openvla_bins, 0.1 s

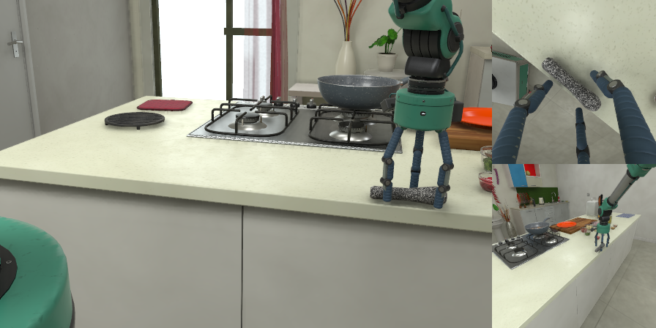R 322 59 963, -1 95 31, 33 -28 90, 90. Camera 366, 1 -95 -30

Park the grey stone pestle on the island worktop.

128 128 128 128 128 128 179
